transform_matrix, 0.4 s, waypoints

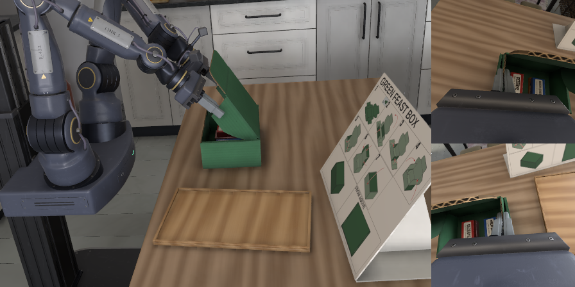R 482 -119 162, 72 -2 -69, -9 -99 -6, 2. L 477 95 161, 73 4 -69, 11 -99 6, 2. Base. Camera 615 -1375 699, -11 89 -45, 99 8 -8
right matrix: 0.685 -0.088 0.723 0.482 -0.108 -0.994 -0.019 -0.119 0.721 -0.065 -0.690 0.162; gripper: 0.002
left matrix: 0.678 0.115 0.726 0.477 0.120 -0.992 0.045 0.095 0.725 0.057 -0.687 0.161; gripper: 0.002
base: 0.000 0.000 0.000

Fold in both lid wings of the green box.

right matrix: 0.400 -0.036 0.916 0.459 -0.066 -0.998 -0.010 -0.121 0.914 -0.057 -0.401 0.121; gripper: 0.000
left matrix: 0.395 0.065 0.916 0.456 0.069 -0.997 0.041 0.098 0.916 0.047 -0.398 0.121; gripper: 0.000
